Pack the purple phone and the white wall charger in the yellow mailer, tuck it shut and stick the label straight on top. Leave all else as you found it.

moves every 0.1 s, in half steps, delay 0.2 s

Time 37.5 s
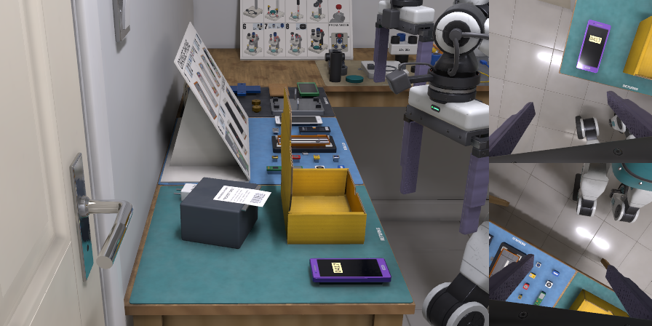C523 R578595575500600500540500408128e592510647 L570608461500600500460500592128e640552436

hold
B505500496
B518500486
B532499476
L494504500 B539499472
B535499475
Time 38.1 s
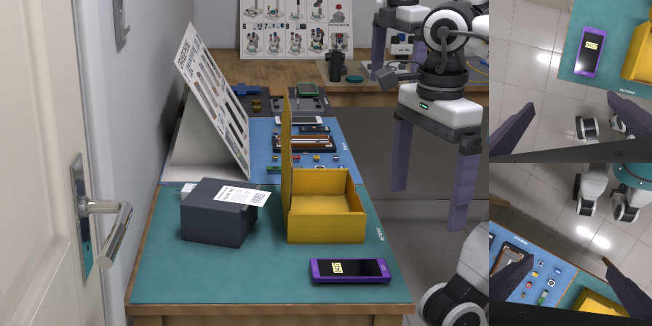C523 R573595576500600500536500407128e589510647 L560608463500600500464500593128e628552434

B521500484
hold
hold
hold
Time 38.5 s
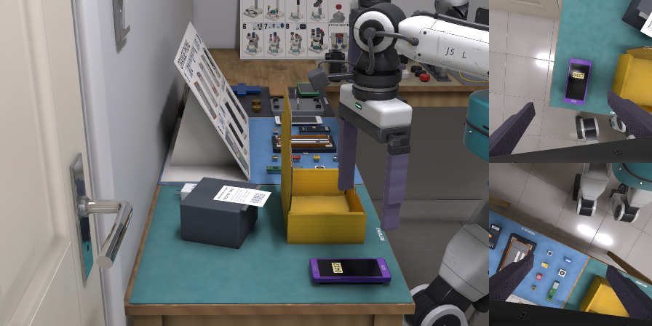C523 R563595577500600500531500405128e583510647 L544608465500600500469500595128e612552433

hold
hold
hold
hold
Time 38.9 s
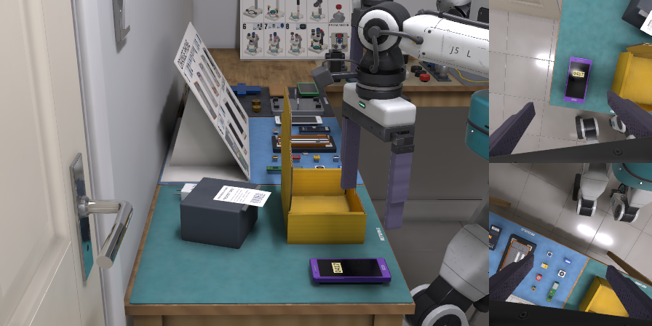C523 R564595577500600500531500405128e584510647 L546608465500600500468500595128e613552433

R498500502
R494498506500504502500
R487494511498508502500
R481490519496510504500
R477488525496512504500e523506527
